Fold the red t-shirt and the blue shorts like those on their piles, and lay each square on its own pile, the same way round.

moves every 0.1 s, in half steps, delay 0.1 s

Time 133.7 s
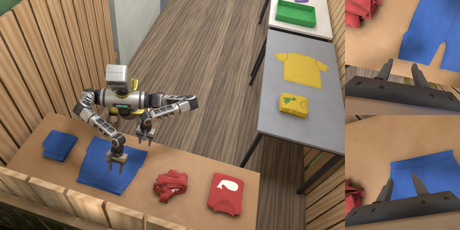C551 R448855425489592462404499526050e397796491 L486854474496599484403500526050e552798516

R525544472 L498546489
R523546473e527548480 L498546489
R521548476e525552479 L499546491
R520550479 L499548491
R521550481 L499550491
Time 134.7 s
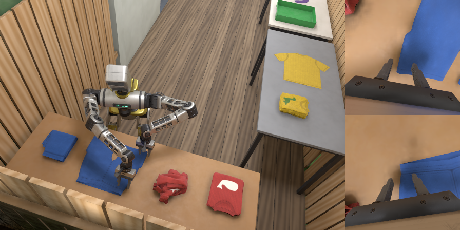C551 R458878414488591460404500527050e412818484 L485878470495598483404500527050e551805508

R500498500
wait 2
R502506499 L500508500
R502516499 L501518502
R502520499 L501522502
R502518499 L501522502
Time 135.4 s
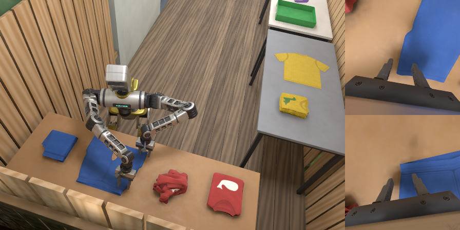C551 R459880414489591459404500527050e412819484 L486880470495598483404500527050e551805508

R502518499e499520494 L501522502
R502518499 L501520502
R502512499 L500512500
L500504500
hold
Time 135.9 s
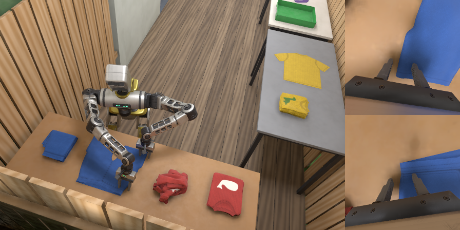C551 R459884414489591459404500527050e412823484 L486885470495598483404500527050e551807506

L500500500502500499500
hold
hold
hold
R499502498 L500502500
R498504497 L500504500
